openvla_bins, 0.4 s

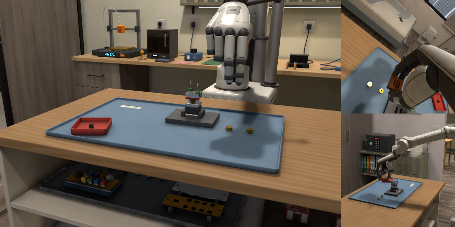R 171 -101 828, -1 96 27, -30 26 -92, 34, tips 22 37 176, 34 93 178, 9 93 178, -15 61 80, -31 60 72. Base. Camera 312, 1 -95 -30

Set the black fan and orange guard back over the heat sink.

70 113 165 128 133 129 37 128 128 128 128 128 128 128 128 128 128 128 128 128 128 128 128 128 128
